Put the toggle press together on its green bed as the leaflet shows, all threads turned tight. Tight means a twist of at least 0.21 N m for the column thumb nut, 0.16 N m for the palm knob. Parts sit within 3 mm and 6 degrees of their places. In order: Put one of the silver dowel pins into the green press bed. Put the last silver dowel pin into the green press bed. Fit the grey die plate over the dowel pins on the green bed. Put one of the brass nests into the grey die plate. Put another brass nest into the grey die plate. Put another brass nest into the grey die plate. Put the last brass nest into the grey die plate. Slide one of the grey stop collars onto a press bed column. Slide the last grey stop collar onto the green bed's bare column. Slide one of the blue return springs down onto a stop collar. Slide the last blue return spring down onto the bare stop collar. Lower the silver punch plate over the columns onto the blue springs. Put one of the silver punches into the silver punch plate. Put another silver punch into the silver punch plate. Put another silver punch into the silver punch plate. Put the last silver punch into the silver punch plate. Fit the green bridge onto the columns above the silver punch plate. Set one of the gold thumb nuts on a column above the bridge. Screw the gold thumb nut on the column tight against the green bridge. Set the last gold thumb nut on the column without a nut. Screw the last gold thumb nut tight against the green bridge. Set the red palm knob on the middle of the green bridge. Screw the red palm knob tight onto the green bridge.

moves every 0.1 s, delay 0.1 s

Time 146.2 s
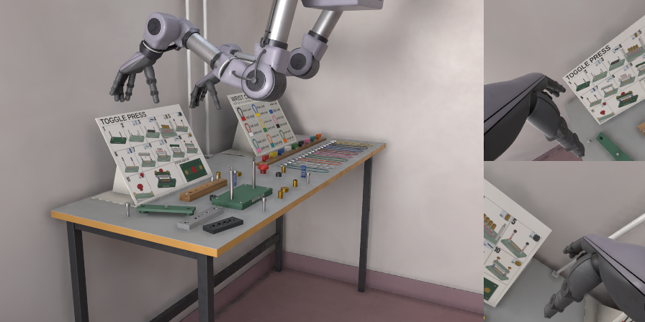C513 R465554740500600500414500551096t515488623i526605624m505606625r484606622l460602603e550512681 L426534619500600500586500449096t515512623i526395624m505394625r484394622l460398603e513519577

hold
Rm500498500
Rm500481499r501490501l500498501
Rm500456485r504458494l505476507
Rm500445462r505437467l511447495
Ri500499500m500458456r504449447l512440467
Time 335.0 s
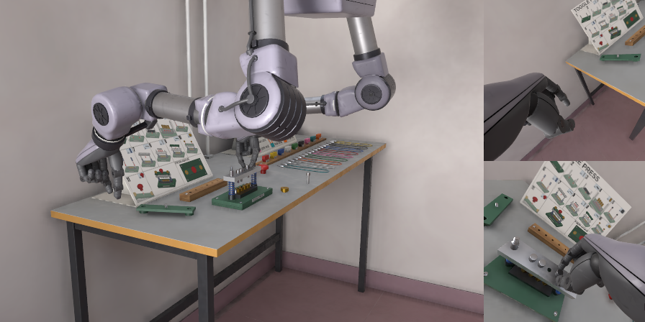C513 R504590653500600499414500551002t515534624i521558626m505544568r488542560l473539554e588526594 L428573518510599510571500430015t515475624i522433626m505456574r489460566l473462559e511520456

R500499500t501502500i500498499
Rt500499500i500499500
R500499500i500501500
R500498500i500501500
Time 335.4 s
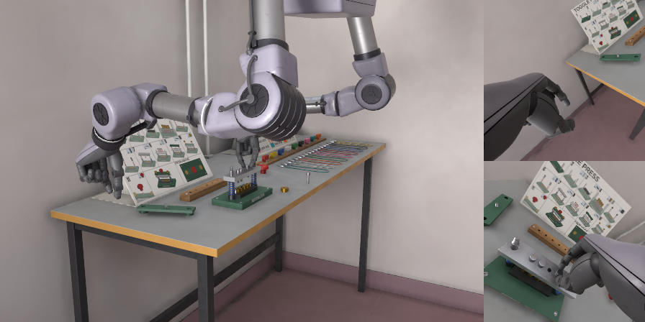C513 R504590653500600499414500551003t515534624i521559626m505544568r488542560l473539554e588526593 L428573518510599510571500430015t515475624i522433626m505456574r489460566l473462559e511520456

R500496500t500499500i500501500
R500494500i500502500
R500491500t500495500i500505500m500500501r500500501l500500501
R502489502t500494500i500506500m500499504r500499503l500499503
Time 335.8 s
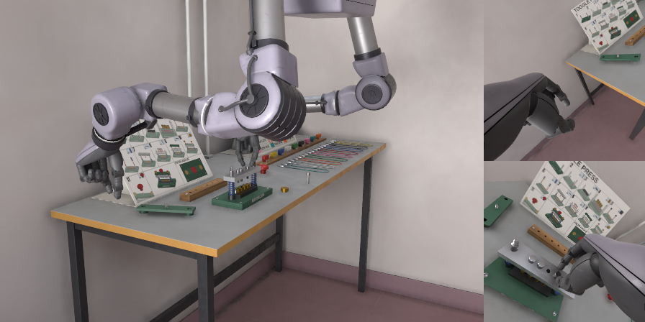C513 R504589653500600500414500551005t515532624i522560626m505544568r488542560l473539554e589526594 L428573518510599510571500430015t515475624i522433626m505456574r489460566l473462559e511520456

R507488512m500499505r500499504l500499504
R514488523500499500500m500500504r500499504
R526493533500497500500i500501500m500500503l500500502
R536500538499494500500
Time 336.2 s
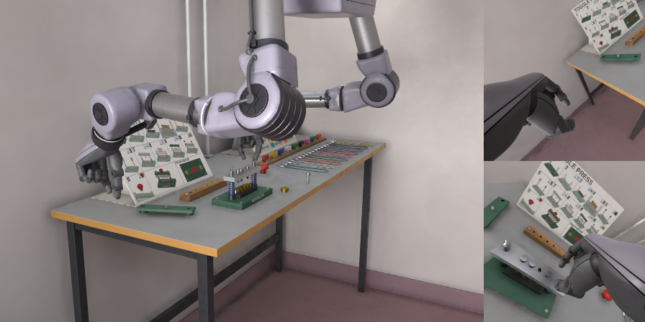C513 R507584658500600500413500550013t515527624i522566626m505543572r489541564l473538558e594524600 L428573518510599510571500430015t515475624i522433626m505456574r489460566l473462559e511520456

R543505537498492501500m500500501r500500501l500500501
R545506534498491501500
R548508531497491501500
R547508529497491501500
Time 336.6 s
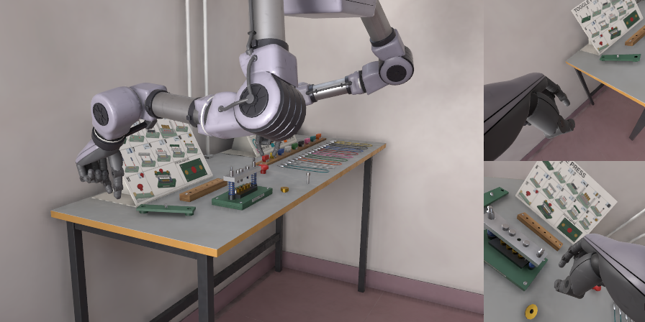C513 R522585671499600498409500542013t515527624i522566626m505543574r489540566l473538559e611508623 L428573518510599510571500430015t515475624i522433626m505456574r489460566l473462559e511520456

R546509528498492501500
R542509525498492501500
R540513523498493500500
R539517523498493500500
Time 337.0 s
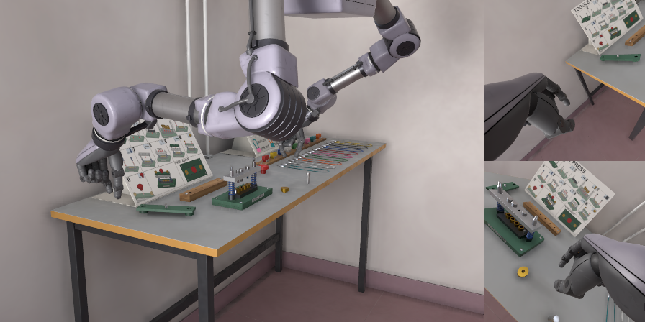C513 R541588683499600495405500530013t515527624i522566626m505543574r489540566l473538559e617491640 L429573518510599510571500430015t515475624i522433626m505456574r489460566l473462559e511520456

R533520520498493501500
R521522513498494501500
R513523507
R505514501499498500500
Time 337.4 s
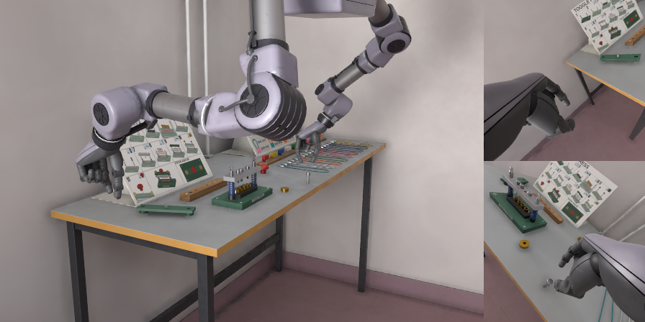C513 R558597692498600492402500519013t515527624i522566626m505543574r489540566l473538559e611491645 L429573518510599510571500430015t515475624i522433626m505456574r489460566l473462559e511520456

hold
hold
hold
R499507498
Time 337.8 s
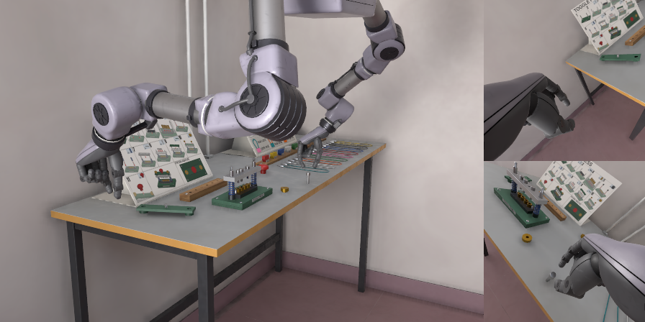C513 R559600693498600491402500518013t515527624i522566626m505543574r489540566l473538559e608495644 L428573518510599510571500430015t515475624i522433626m505456574r489460566l473462559e511520456

R498513496
R498514496
R499511498
R500507500
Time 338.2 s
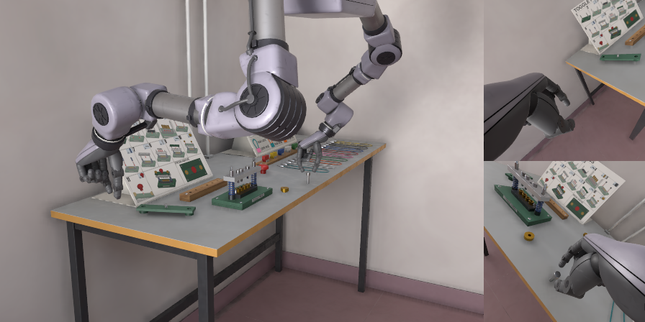C513 R558605691498600491402500518013t515527624i522566626m505543574r489540566l473538559e606499642 L428573518510599510571500430015t515475624i522433626m505456574r489460566l473462559e511520456

R500504499
hold
hold
hold
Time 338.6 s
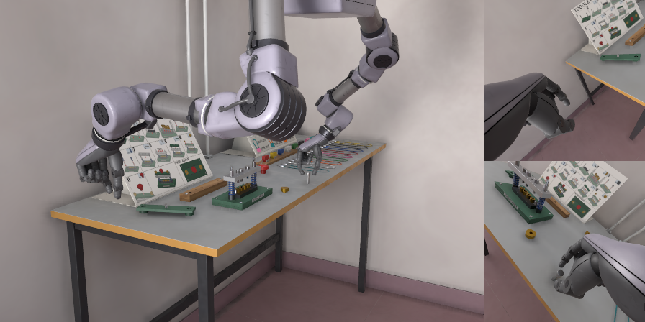C513 R558607691498600491402500518013t515527624i522566626m505543574r489540566l473538559e604501642 L428573518510599510571500430015t515475624i522433626m505456574r489460566l473462559e511520456

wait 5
Rt500503500i499496500
Rt500505500i499495500
Ri499494500
Rt500504500i499494500
Rt500504500i499495500
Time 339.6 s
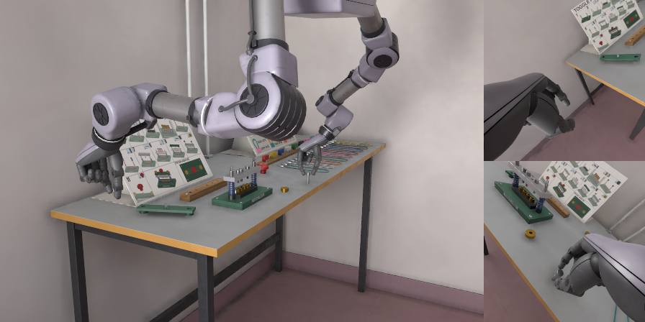C513 R558607691498600491402500518008t515530624i522562626m505543574r489540566l473538559e604501642 L428573518510599510571500430015t515475624i522433626m505456574r489460566l473462559e511520456

Rt500504500
Rt501501500
Rt501504499i500493498m500500499r500500499
Rt501506498i499491497m500500497r500500497l500500497
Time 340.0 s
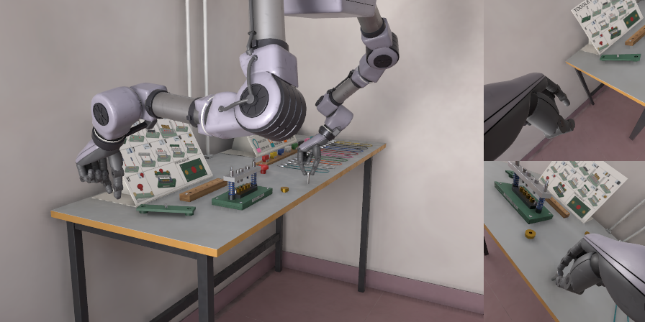C513 R558607691498600491402500518003t515533625i521558626m505543574r489540566l473538559e604501642 L428573518510599510571500430015t515475624i522433626m505456574r489460566l473462559e511520456

hold
Rt501508498i499491497m500500497r500500497
Ri499492497m500500497r500500497l500500498
Rm500500497l500500498
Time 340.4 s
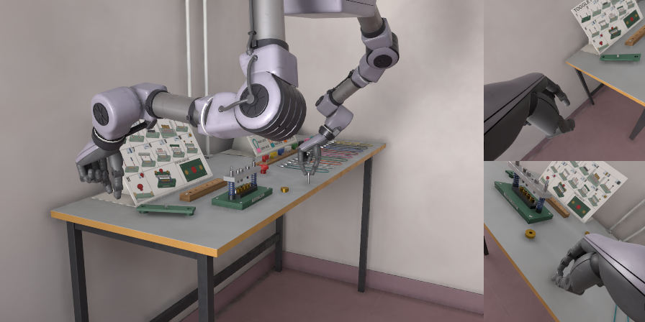C513 R558607691498600491402500518002t514533624i521556626m505543571r489540563l473538556e604501642 L428573518510599510571500430015t515475624i522433626m505456574r489460566l473462559e511520456

Rm500500497r500500497l500500498
hold
R500499500m500500497r500501498l500501498
R500497500
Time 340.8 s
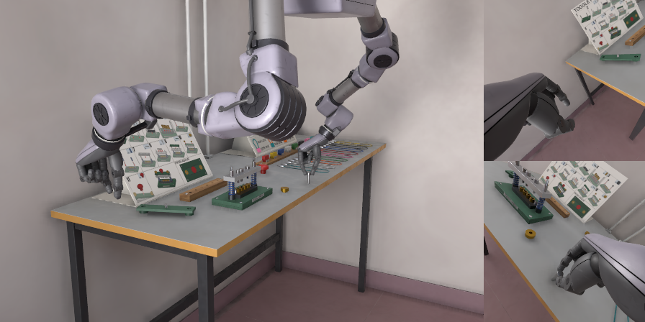C513 R558607691498600491402500518002t514533624i521556626m505544567r489540559l473538554e604501642 L428573518510599510571500430015t515475624i522433626m505456574r489460566l473462559e511520456

R500494500
R500493500m500501499r500501499l500501499
R498488498500501500500
R493479495500503500500
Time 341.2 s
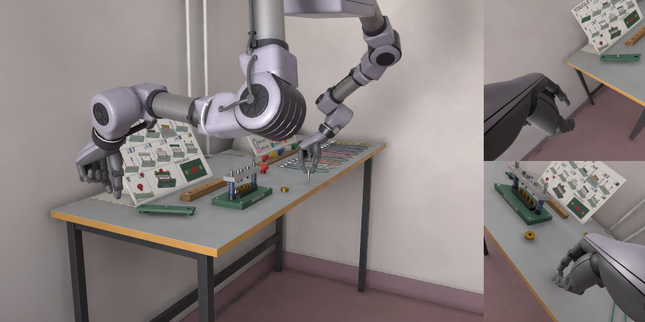C513 R558605691499600491402500518002t514533624i521556626m505544565r488542558l473539552e606499642 L428573518510599510571500430015t515475624i522433626m505456574r489460566l473462559e511520456

R486473489500506500500
R476473480500508500500
R467475473500509500500
R464480472500509501500
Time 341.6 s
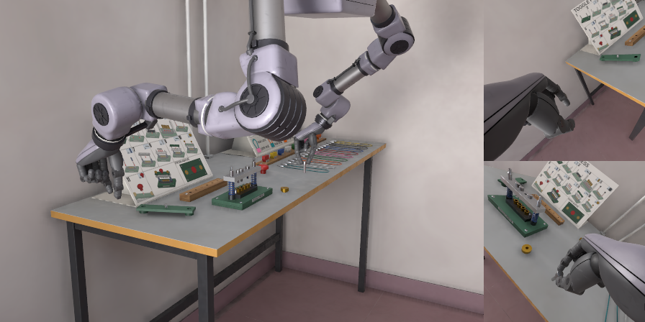C513 R553595687499600492403501525002t514533624i521556626m505544565r488542558l472540552e615490643 L429573518510599510571500430015t515475624i522433626m505456574r489460566l473462559e511520456

R465484473500509501500
R462485471500511501500
R460485470500512500500
R461487470500511500500
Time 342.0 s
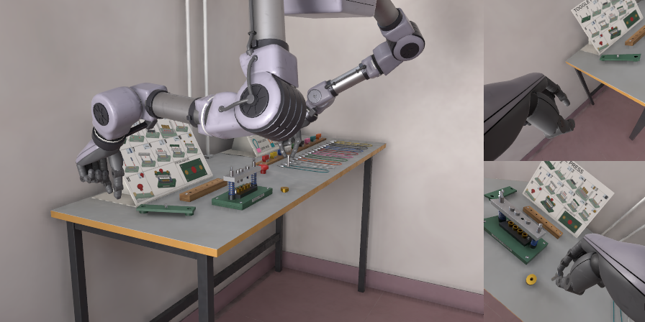C513 R537587675497600492408500538002t514533624i521556626m505544565r488542558l472540552e618496632 L429573518510599510571500430015t515475624i522433626m505456574r489460566l473462559e511520456

R461487471501511500500
R460487470500511500500
R459487469500511500500
R461489470500509500500
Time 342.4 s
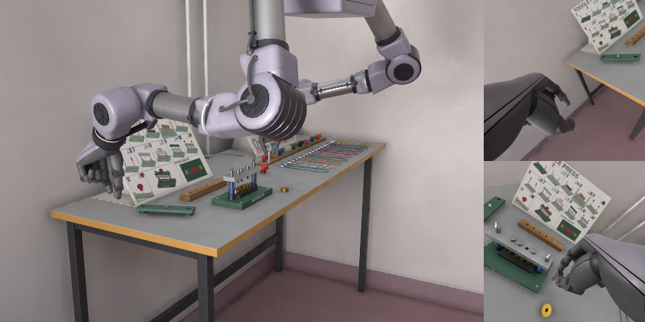C513 R520581662496600492415501553002t514533624i521556626m505544565r488542558l472540552e610512613 L429573518510599510571500430015t515475624i522433626m505456574r489460566l473462559e511520456

R464492472500508500500
R470498477500507500500
R478503483500505500500
R489507491
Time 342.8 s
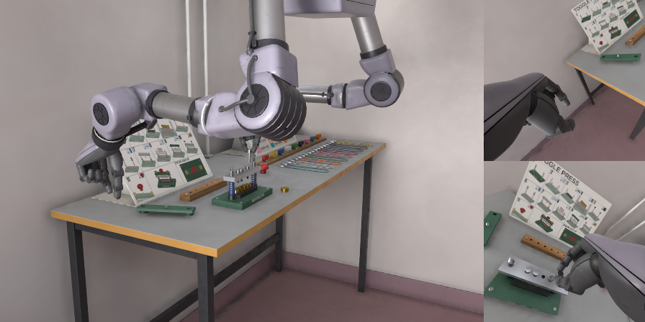C513 R506577652495600493422500563002t514533624i521556626m505544565r488542558l472540552e592525592 L428573518510599510571500430015t515475624i522433626m505456574r489460566l473462559e511520456

R497509498
R500506501
R500504501
hold
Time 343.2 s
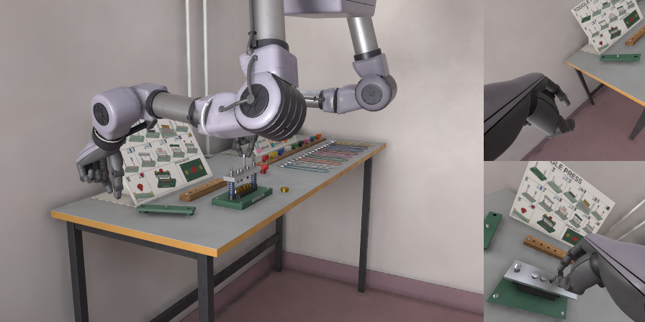C513 R502580649495600493424501565002t514533624i521556626m505544565r488542558l472540552e587526588 L429573518510599510571500430015t515475624i522433626m505456574r489460566l473462559e511520456

hold
hold
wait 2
R501502499
R502504498
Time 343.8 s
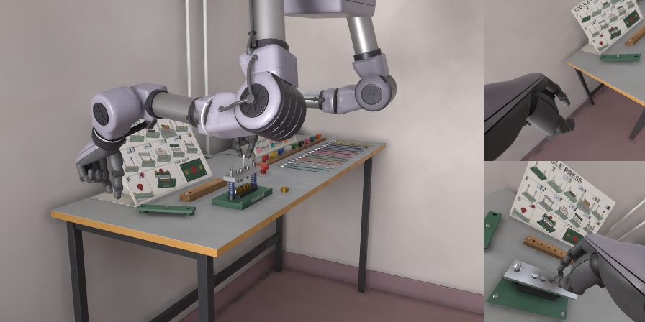C513 R502581649495600493424501565002t514533624i521556626m505544565r488542558l472540552e587526588 L428573518510599510571500430015t515475624i522433626m505456574r489460566l473462559e511520456

R501504499
R500503500
R499503502
R500503501t503509498
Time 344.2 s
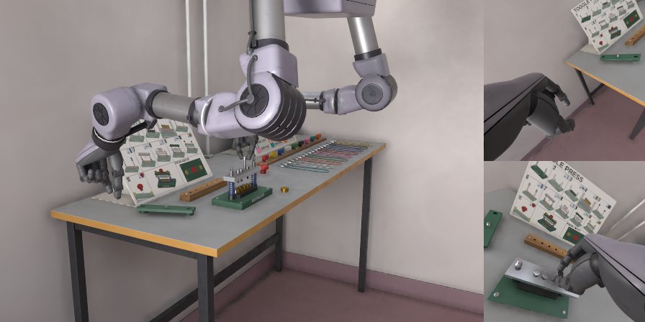C513 R502582648495600493424500565002t514533624i521556626m505544565r488542558l472540552e587526587 L428573518510599510571500430015t515475624i522433626m505456574r489460566l473462559e511520456

R500503501
R500503500
R500502500
hold
